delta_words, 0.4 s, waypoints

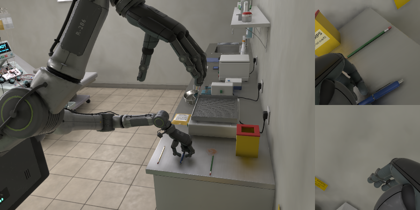R 15 180 577, 0 100 0, 96 0 -27, 114, tips 18 -13 147, 25 124 148, 5 125 149, -15 125 145, -33 123 122. L 80 839 1203, 0 100 0, -97 0 23, 8, tips 20 -37 127, 21 -74 129, 8 -51 81, -12 -48 70, -25 -47 64. Camera 1747, -3 40 92, 100 7 0

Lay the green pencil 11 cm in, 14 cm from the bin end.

R right 0 tipaway 0 L right 8 up 19 near 4 close 2t500499500i500501500m500500507r500500506l500500506
